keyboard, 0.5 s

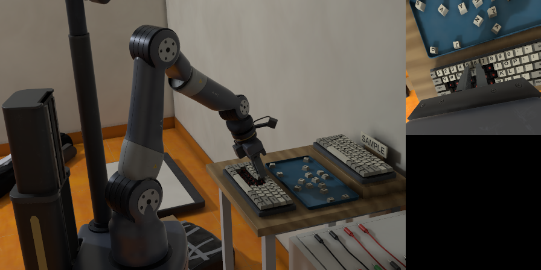R 124 771 1620, 32 94 10, 31 0 -95, 14. Camera 816, -2 37 93, 100 6 0

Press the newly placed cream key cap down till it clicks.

> r5 w1 z4
